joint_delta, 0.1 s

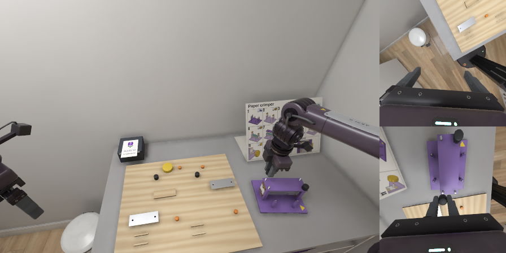R joints 68 76 -77 90 -81 -5 -152, 438 -461 157, 0 0 -100, -96 28 0, 21. L joints 145 46 -139 111 -73 31 98, 453 270 351, 0 0 -100, -71 -70 0, 110. Torso joints 878. Base. Camera 137 -28 739, 73 -25 -64, -32 -95 0

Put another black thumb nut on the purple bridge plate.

R487491493485520497487491 B500500500
